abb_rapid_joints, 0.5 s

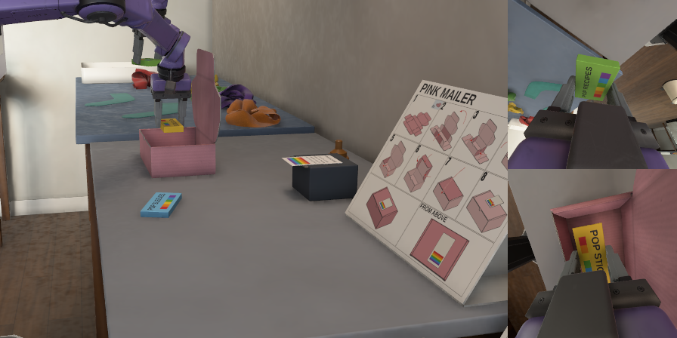R joints 98 16 66 82 -50 -66 -16, 527 25 112, -1 29 -96, 100 2 0, 49. L joints 123 46 57 96 -35 -119 16, 504 297 251, -13 26 -96, -91 -42 0, 60. Torso joints 755. Base. Camera 304 -1638 401, 25 94 -24, 97 -26 1
T_ROB_R: MoveAbsJ [98.3,16.3,66.3,81.9,-50.4,-65.6,-16.3], vmax, fine, tool0;
T_ROB_R: g_MoveTo 48.9;
T_ROB_L: MoveAbsJ [122.7,46.4,57.3,95.8,-35.3,-118.7,16.5], vmax, fine, tool0;
T_ROB_L: g_MoveTo 59.6;
Set_torso [755.0];
Set_base [0.0,0.0,0.0];

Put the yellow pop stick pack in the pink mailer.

T_ROB_R: MoveAbsJ [94.4,14.8,64.6,79.0,-53.2,-61.7,-18.7], vmax, fine, tool0;
T_ROB_R: g_MoveTo 46.1;
T_ROB_L: MoveAbsJ [122.6,46.3,57.3,95.7,-35.2,-118.7,16.4], vmax, fine, tool0;
T_ROB_L: g_MoveTo 56.9;
